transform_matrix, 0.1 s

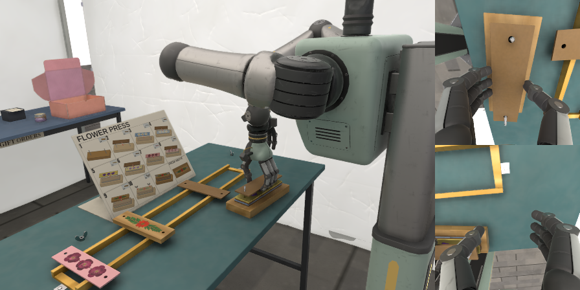R 450 -222 117, 0 -3 -100, 10 -99 3, 83, tips 0 -52 145, 23 50 147, 0 49 147, -23 49 147. L 342 -29 77, -2 0 -100, 100 -3 -2, 53, tips 0 37 145, 23 -35 146, 0 -34 146, -23 -34 146. Base. Camera -225 821 554, 62 -71 -32, -76 -65 -3
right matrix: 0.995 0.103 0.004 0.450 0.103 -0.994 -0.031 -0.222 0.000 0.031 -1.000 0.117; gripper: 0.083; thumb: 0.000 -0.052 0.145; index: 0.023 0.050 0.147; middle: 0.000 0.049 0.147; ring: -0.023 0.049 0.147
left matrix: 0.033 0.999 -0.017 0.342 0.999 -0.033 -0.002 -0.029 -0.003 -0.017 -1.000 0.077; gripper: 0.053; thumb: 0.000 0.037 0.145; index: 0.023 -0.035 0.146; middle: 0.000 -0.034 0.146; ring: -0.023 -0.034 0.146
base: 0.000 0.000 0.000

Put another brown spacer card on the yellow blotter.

right matrix: 0.995 0.103 0.003 0.450 0.103 -0.994 -0.031 -0.222 0.000 0.031 -1.000 0.117; gripper: 0.084; middle: 0.000 0.050 0.147; ring: -0.023 0.050 0.147
left matrix: 0.033 0.999 -0.017 0.343 0.999 -0.033 -0.002 -0.029 -0.003 -0.017 -1.000 0.076; gripper: 0.038; thumb: 0.000 0.026 0.143; index: 0.023 -0.029 0.145; middle: 0.000 -0.029 0.145; ring: -0.023 -0.027 0.145
